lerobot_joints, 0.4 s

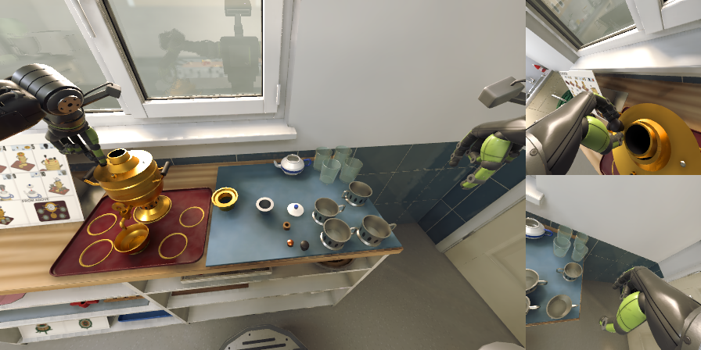R joints 125 93 -84 124 79 -105 52, 340 -441 303, -1 -1 -100, 88 -48 0, 38, tips 15 10 124, 15 84 125, 6 43 74, -10 40 66, -22 39 60. L joints 112 56 -101 88 65 -93 81, 551 407 245, -1 0 -100, -61 -79 0, 27, tips 15 -26 124, 24 -68 125, 6 -68 125, -10 -40 66, -21 -39 59. Torso joints 329. Base. Head -6 42. Camera 104 -8 545, 74 -7 -67, -10 -100 0
{"right_j1.pos": 124.5, "right_j2.pos": 92.8, "right_j3.pos": -84.5, "right_j4.pos": 124.1, "right_j5.pos": 78.7, "right_j6.pos": -104.6, "right_j7.pos": 52.3, "right_grip.pos": 39, "right_thumb_x.pos": 15.5, "right_thumb_y.pos": 10.4, "right_thumb_z.pos": 124.0, "right_index_x.pos": 15.2, "right_index_y.pos": 83.5, "right_index_z.pos": 125.2, "right_middle_x.pos": 6.3, "right_middle_y.pos": 43.2, "right_middle_z.pos": 74.4, "right_ring_x.pos": -9.9, "right_ring_y.pos": 40.4, "right_ring_z.pos": 66.1, "right_little_x.pos": -21.6, "right_little_y.pos": 39.3, "right_little_z.pos": 59.8, "left_j1.pos": 112.4, "left_j2.pos": 55.9, "left_j3.pos": -101.2, "left_j4.pos": 88.5, "left_j5.pos": 65.5, "left_j6.pos": -93.5, "left_j7.pos": 80.9, "left_grip.pos": 28, "left_thumb_x.pos": 15.3, "left_thumb_y.pos": -26.1, "left_thumb_z.pos": 123.9, "left_index_x.pos": 23.9, "left_index_y.pos": -67.7, "left_index_z.pos": 125.2, "left_middle_x.pos": 6.3, "left_middle_y.pos": -67.6, "left_middle_z.pos": 125.2, "left_ring_x.pos": -9.9, "left_ring_y.pos": -39.9, "left_ring_z.pos": 65.9, "left_little_x.pos": -21.3, "left_little_y.pos": -39.1, "left_little_z.pos": 59.4, "t1.pos": 329.5, "forward.pos": 0.0, "left.pos": 0.0, "turn_left.pos": 0.0, "pan.pos": -5.7, "tilt.pos": 42.1}

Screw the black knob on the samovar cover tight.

{"right_j1.pos": 124.5, "right_j2.pos": 92.7, "right_j3.pos": -84.5, "right_j4.pos": 124.1, "right_j5.pos": 78.7, "right_j6.pos": -104.6, "right_j7.pos": 52.3, "right_grip.pos": 40, "right_thumb_x.pos": 15.4, "right_thumb_y.pos": 10.5, "right_thumb_z.pos": 124.0, "right_index_x.pos": 15.4, "right_index_y.pos": 83.2, "right_index_z.pos": 125.2, "right_middle_x.pos": 6.4, "right_middle_y.pos": 43.2, "right_middle_z.pos": 74.6, "right_ring_x.pos": -9.9, "right_ring_y.pos": 40.5, "right_ring_z.pos": 65.6, "right_little_x.pos": -21.4, "right_little_y.pos": 39.3, "right_little_z.pos": 59.9, "left_j1.pos": 112.4, "left_j2.pos": 57.2, "left_j3.pos": -100.8, "left_j4.pos": 89.4, "left_j5.pos": 65.5, "left_j6.pos": -91.8, "left_j7.pos": 77.9, "left_grip.pos": 19, "left_thumb_x.pos": 15.3, "left_thumb_y.pos": -29.8, "left_thumb_z.pos": 123.9, "left_index_x.pos": 23.9, "left_index_y.pos": -63.8, "left_index_z.pos": 125.2, "left_middle_x.pos": 6.4, "left_middle_y.pos": -63.2, "left_middle_z.pos": 125.2, "left_ring_x.pos": -9.9, "left_ring_y.pos": -39.8, "left_ring_z.pos": 65.4, "left_little_x.pos": -21.1, "left_little_y.pos": -39.4, "left_little_z.pos": 59.6, "t1.pos": 329.5, "forward.pos": 0.0, "left.pos": 0.1, "turn_left.pos": 0.0, "pan.pos": -5.7, "tilt.pos": 42.1}
